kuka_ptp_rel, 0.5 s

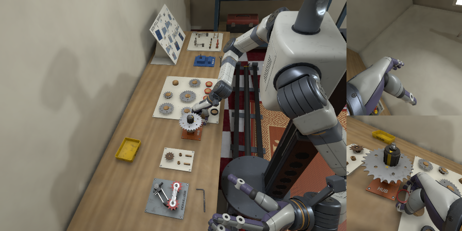R joints 36 36 -87 120 0 -72 101, 389 -22 6, 1 31 -95, 100 -6 0, 30, tips 15 14 124, 16 74 125, 6 44 69, -10 41 62, -21 40 56. L joints -44 13 81 135 114 -22 29, 256 538 448, 95 -30 14, -24 -91 -35, 96, tips 15 12 123, 21 -106 124, 4 -106 125, -13 -107 122, -28 -104 102. Torso joints 778. Base. Camera 287 715 890, 21 -64 -74, -97 -21 -9

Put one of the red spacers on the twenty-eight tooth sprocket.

R: GRIP(11.5)
R: SET_thumb({thumb_x -0.1, thumb_y 3.5, thumb_z 0.4})
R: SET_index({index_x 0.1, index_y -2.5, index_z -0.1})
R: SET_ring({ring_x -0.9, ring_y 0.2, ring_z -1.3})
